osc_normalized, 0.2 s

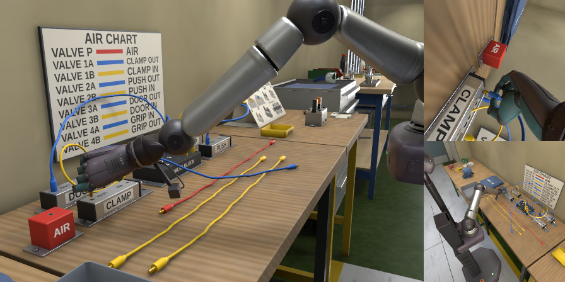R 738 403 80, 88 -22 -43, 21 98 -6, 3, tips 18 33 106, 18 58 108, 7 45 62, -10 43 56, -22 42 51. Base. Camera 126 967 366, 45 -86 -24, -89 -46 -2

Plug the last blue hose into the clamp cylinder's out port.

[0.000, 0.002, -0.017, 0.000, 0.000, 0.000, 1.00, 0.000, 0.000, 0.000, 0.000, 0.000, 0.000, 0.000, 0.000, 0.000, 0.000, 0.000, 0.000, 0.000, 0.000, 0.000, 0.000, 0.000, 0.000]
